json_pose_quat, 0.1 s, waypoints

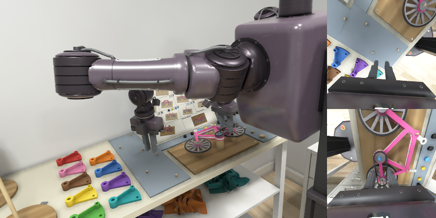R 364 -67 891, 0 -7 -100, 100 3 -1, 32. L 390 281 930, 0 0 -100, -89 -45 0, 19. Base. Camera -305 587 1376, 81 -44 -37, -52 -84 -13
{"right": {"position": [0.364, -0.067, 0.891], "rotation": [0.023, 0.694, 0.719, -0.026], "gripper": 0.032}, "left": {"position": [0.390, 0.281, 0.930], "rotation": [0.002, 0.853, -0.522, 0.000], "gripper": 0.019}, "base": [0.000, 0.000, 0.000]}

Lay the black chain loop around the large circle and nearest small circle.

{"right": {"position": [0.364, -0.070, 0.887], "rotation": [0.018, 0.694, 0.719, -0.022], "gripper": 0.000}}
